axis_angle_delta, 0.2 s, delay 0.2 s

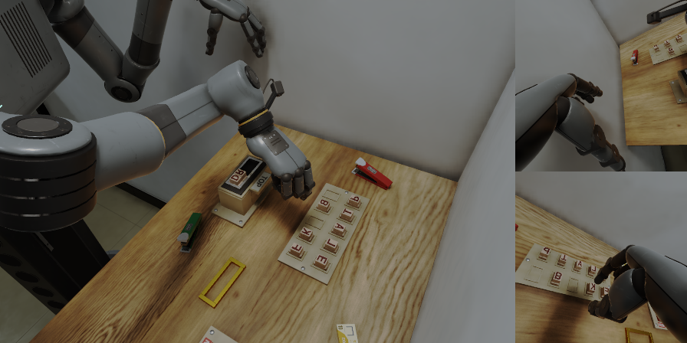R 592 -37 98, 6 -3 -100, 73 -68 7, 16, tips 16 24 124, 25 69 125, 6 44 75, -13 40 66. L 444 274 231, 0 0 -100, -100 0 0, 96, tips 17 13 122, 29 -106 123, 6 -107 125, -18 -107 121. Base. Camera 611 -489 605, -13 70 -71, 99 11 -6

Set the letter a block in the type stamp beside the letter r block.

right position: 6.5 -2.9 -3.4; rotation: 0.14 -0.50 0.85 0.9; gripper: 1.6; thumb: 0.0 0.1 -0.1; index: 0.0 0.0 0.0; middle: 0.0 0.0 -0.1; ring: 0.0 0.0 0.0
left position: 0.0 0.0 0.0
